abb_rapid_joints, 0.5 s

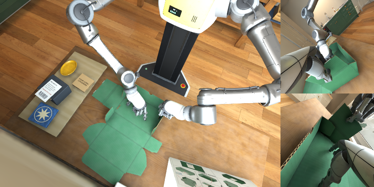R joints 76 40 -117 103 7 -21 68, 567 -12 15, 18 -4 -98, 32 95 2, 77, tips 9 -11 132, 16 117 132, 6 47 80, -11 43 72. L joints 57 62 -67 113 106 -39 -51, 566 127 134, 12 -22 -97, 10 97 -21, 0, tips 18 -41 123, 20 -54 121, 7 -49 67, -11 -46 60. Torso joints 752. Base. Camera 952 109 989, -45 -14 -88, -44 89 9
T_ROB_R: MoveAbsJ [76.3,39.6,-116.8,102.7,6.6,-21.1,68.0], vmax, fine, tool0;
T_ROB_R: g_MoveTo 76.7;
T_ROB_R: Set_thumb [8.7,-10.9,132.1];
T_ROB_R: Set_index [16.1,117.4,132.1];
T_ROB_R: Set_middle [6.2,46.7,79.8];
T_ROB_R: Set_ring [-10.8,43.3,71.7];
T_ROB_L: MoveAbsJ [56.7,61.9,-67.0,113.3,106.2,-39.4,-51.4], vmax, fine, tool0;
T_ROB_L: g_MoveTo 0.0;
T_ROB_L: Set_thumb [17.9,-40.5,123.1];
T_ROB_L: Set_index [20.2,-54.4,120.9];
T_ROB_L: Set_middle [7.1,-49.4,67.2];
T_ROB_L: Set_ring [-10.8,-46.1,60.5];
Set_torso [752.2];
Set_base [0.0,0.0,0.0];

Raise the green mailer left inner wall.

T_ROB_R: MoveAbsJ [74.5,39.2,-116.5,100.9,6.1,-20.3,67.8], vmax, fine, tool0;
T_ROB_R: g_MoveTo 59.7;
T_ROB_R: Set_thumb [9.7,-5.0,133.1];
T_ROB_R: Set_index [18.1,98.0,137.5];
T_ROB_R: Set_middle [6.2,46.7,79.9];
T_ROB_R: Set_ring [-10.8,44.1,71.2];
T_ROB_L: MoveAbsJ [56.2,64.7,-67.5,111.2,105.1,-44.0,-54.3], vmax, fine, tool0;
T_ROB_L: Set_thumb [17.9,-40.6,122.1];
T_ROB_L: Set_index [19.8,-54.8,121.3];
T_ROB_L: Set_middle [7.1,-49.2,67.0];
T_ROB_L: Set_ring [-10.7,-45.4,60.9];
Set_torso [751.3];
Set_base [0.3,0.0,0.0];
